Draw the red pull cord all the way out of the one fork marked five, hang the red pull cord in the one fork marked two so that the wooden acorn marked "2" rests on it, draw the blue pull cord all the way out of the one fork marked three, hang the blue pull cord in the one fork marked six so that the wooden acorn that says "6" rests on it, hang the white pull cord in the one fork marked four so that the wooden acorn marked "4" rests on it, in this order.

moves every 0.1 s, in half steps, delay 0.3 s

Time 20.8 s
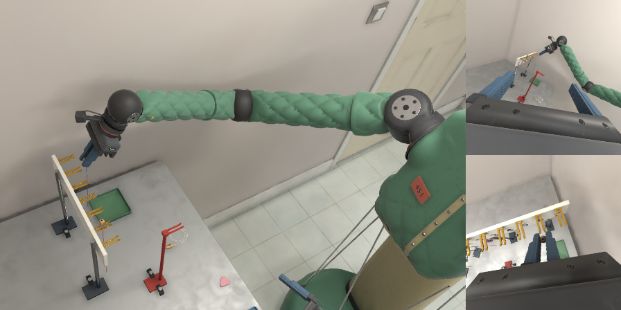C550 R441775451452584475454500589011e557784536 L557743350426511566563478574110e687819280

hold
hold
hold
hold
hold
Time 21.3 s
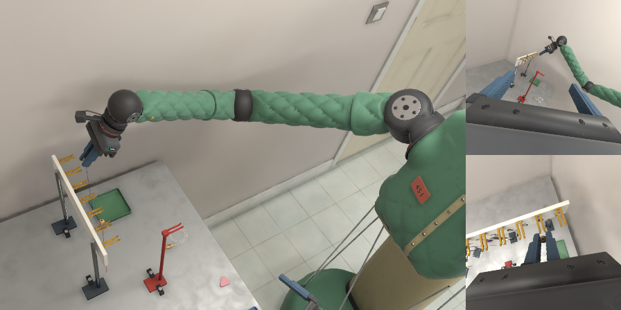C550 R441775451452584475454500589011e557784536 L557743350426511566563478574110e687819280

hold
hold
hold
hold
hold
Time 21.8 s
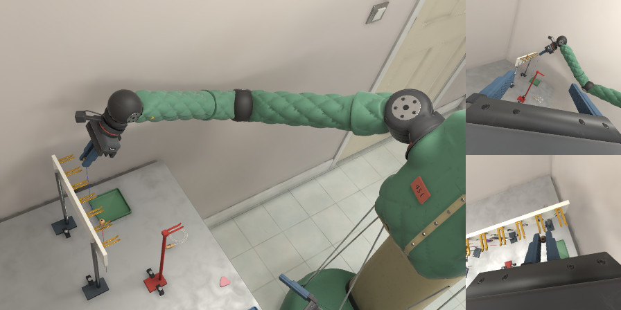C550 R441775451452584475454500589011e557784536 L557743350426511566563478574110e687819280

hold
hold
hold
hold
hold
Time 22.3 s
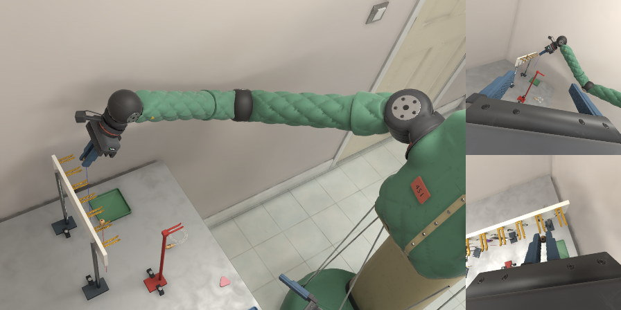C550 R441775451452584475454500589011e557784536 L557743350426511566563478574110e687819280

hold
hold
hold
hold
hold
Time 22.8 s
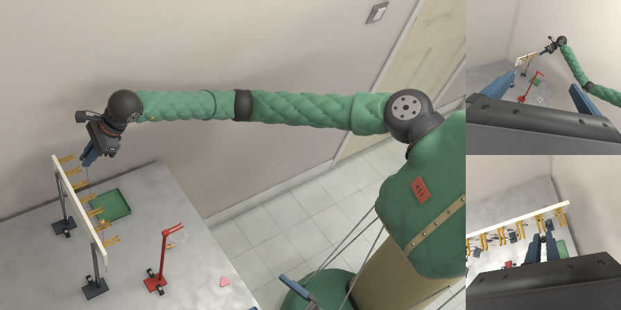C550 R441775451452584475454500589011e557784536 L557743350426511566563478574110e687819280

R503496497
R497496495
R489496488
R481494485e484500459
R475494480
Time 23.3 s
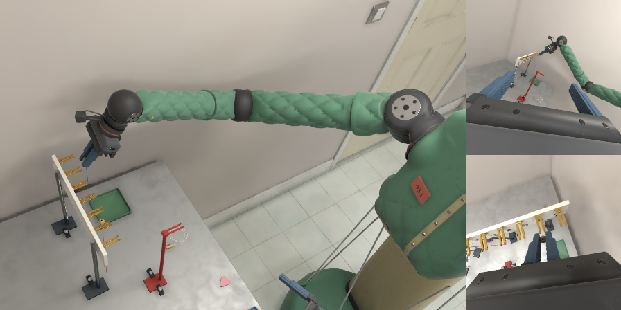C550 R441775451452584475454500589011e557784536 L557743350426511566563478574110e687819280

R473496479
R480502484
R489506491
R498504499
R503502500499500502519
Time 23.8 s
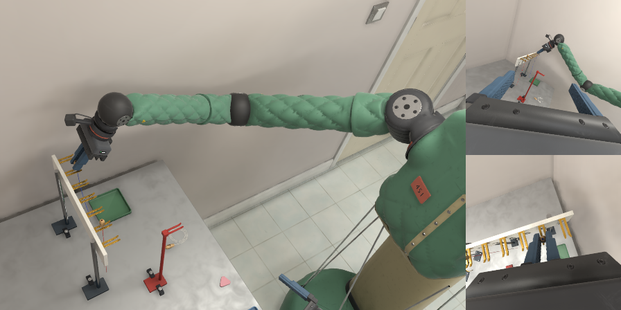C550 R435775447452584475454500589011e554783529 L556743350426511566563478574110e687819280

hold
hold
hold
hold
hold
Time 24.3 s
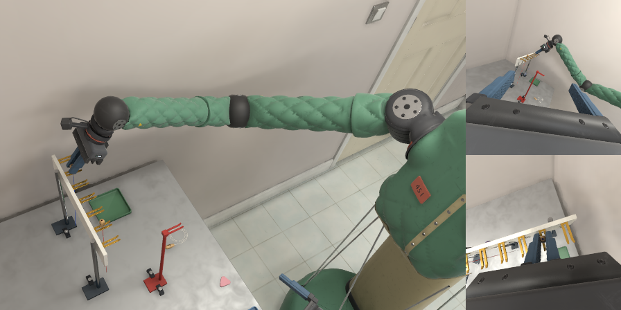C550 R433777446451583474454500589011e554784528 L557743350426511566563478574110e687819280

hold
hold
hold
hold
hold
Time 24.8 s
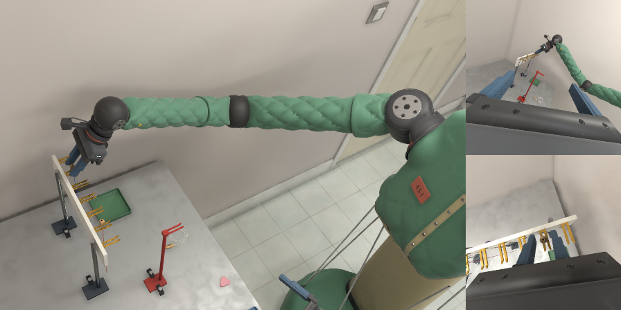C550 R433777446451583474454500589030e554784528 L557743350426511566563478574110e687819280

R503496503
hold
hold
hold
hold
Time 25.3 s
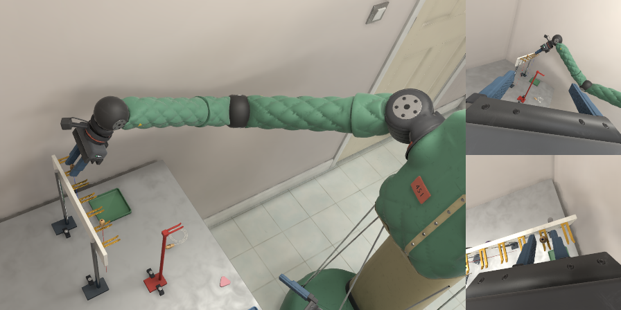C550 R433777446451583474454500589030e554784528 L557743350426511566563478574110e687819280

R504492498
R507488501
R515478504
R522466508
R531460512
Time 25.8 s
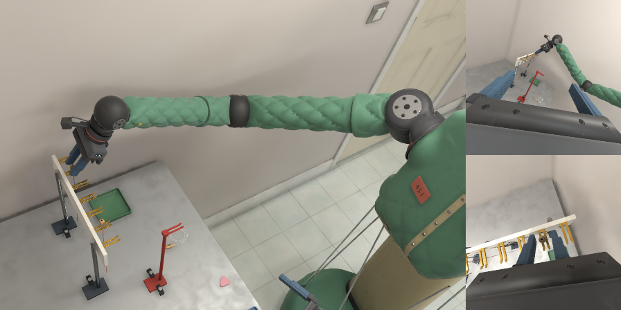C550 R433777446451583474454500589030e554784528 L557743350426511566563478574110e687819280

R542464515501500498500
R550486517
R557512515501500498500e519522521
R569538507503500497500e528536523
R575552499501500496500
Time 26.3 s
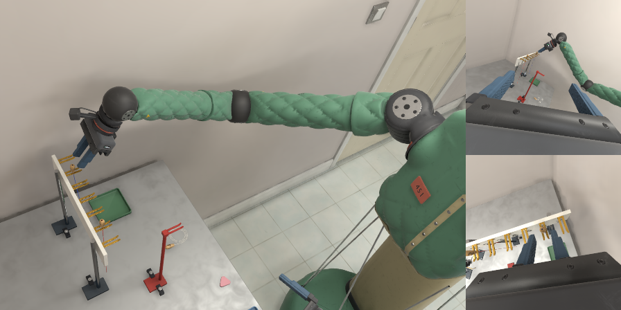C550 R440769449451584474454500589030e555782533 L557743350426511566563478574110e687819280

R582564491502500494500
R581568485
R579572481503500497500
R578574480502500494500
R574574478502500494500e533542504
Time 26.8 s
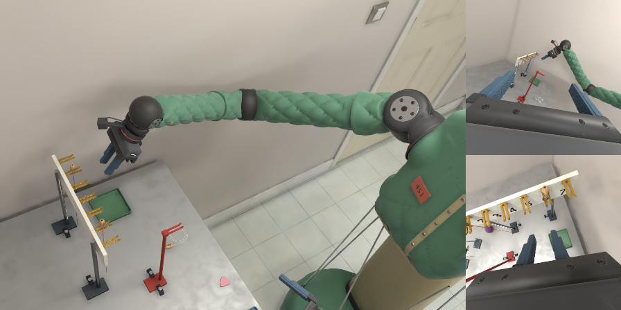C550 R458780451453585476454500589030e564790543 L557743350426511566563478574110e687819280

R573574476501498496500e534544502
R571574475501498496500e533540501
R570576477504500495500e531538499
R570578474504500495500
R568578473
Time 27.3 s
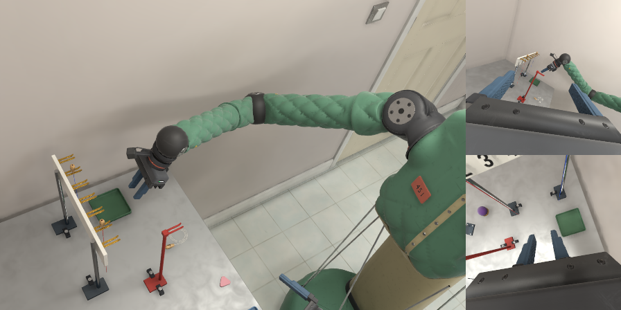C550 R478801446457587477454500589030e575801550 L557743350426511566563478574110e687819280

R565578473501500496500
R564580475502500494500
R557578477
R548570479501500498500
R538556484501500498500
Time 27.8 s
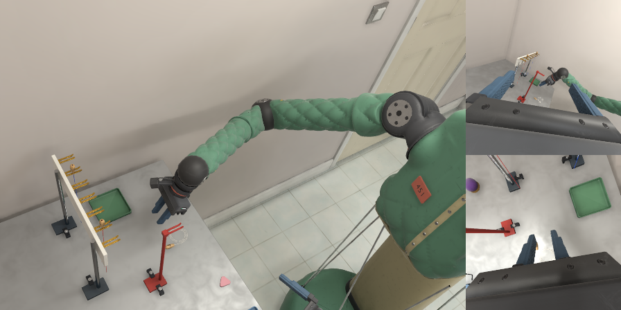C550 R496823439460589479454500589030e585810552 L557743350426511566563478574110e687819281

R527540488
R515522494
R508510496
hold
R503498500
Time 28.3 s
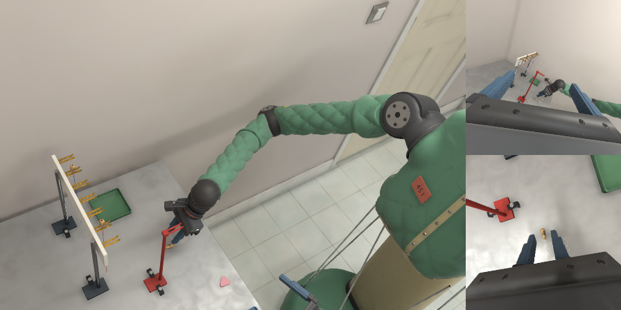C550 R508841434462590480454500589030e592817552 L557743350426511566563478574110e687819281

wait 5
R500498500
hold
hold
hold
R503498500
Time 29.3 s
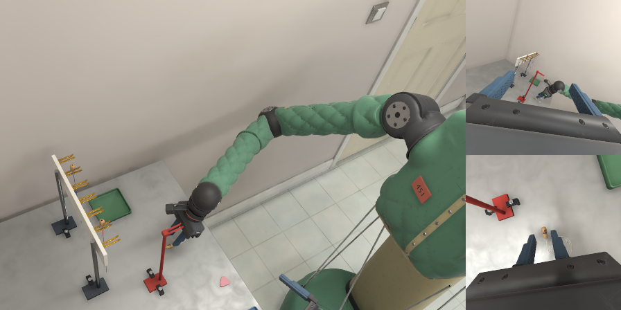C550 R508843434462590480454500589030e593818551 L557743350426511566563478574110e687819281

R500502500501498498500
R497512497
R494522498
R491530495e503518480
R489530494498500499500
R492526494
R494516495
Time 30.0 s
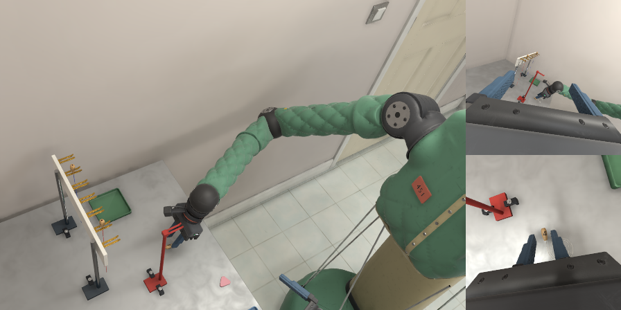C550 R507846434463591480453500588030e593818551 L557743350426511566563478574110e687819281

R497510497
R498504499
R500500500
hold
R503496500500500500470
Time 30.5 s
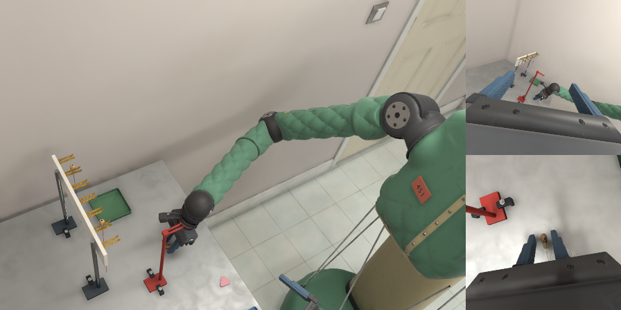C550 R505853432464591480453501588030e594821548 L557743350426511566563478574110e687819281

hold
hold
hold
hold
hold
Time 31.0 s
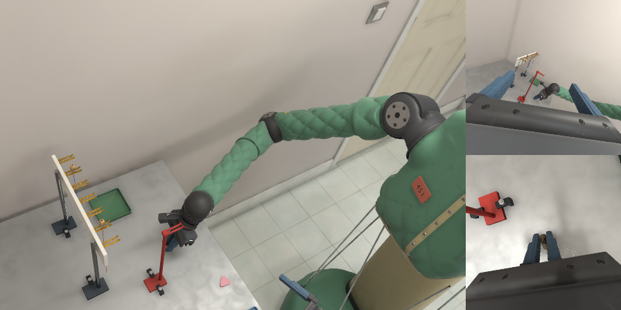C550 R505853432464591480453501588012e594821548 L557743350426511566563478574110e687819281

R502494501
R502488501
R500478500
R497468500500498503500
R485460503495498509500
R468458508487498516500
R456456511481498521500
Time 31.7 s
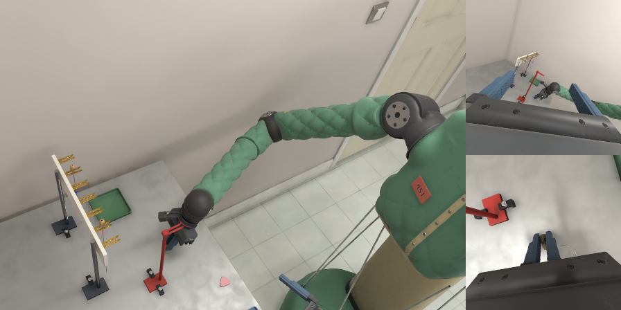C550 R504850432464591480453501588012e593820548 L557743350426511566563478574110e687819281

R448450510477496525500
R447446511477494528500
R447442511479494529500
R454442509479494529500
R455436508478494531500
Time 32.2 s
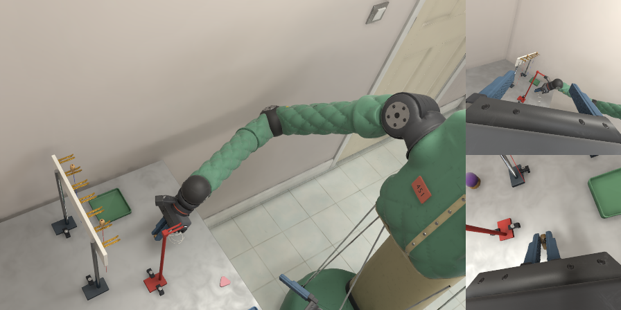C550 R493839434450579466450505586012e594818553 L557743350426511566563478574110e687819281

R457432509478494531500
R460432509478494531500
R461430507479496532500
R462428506479496532500
R465430505479494529500
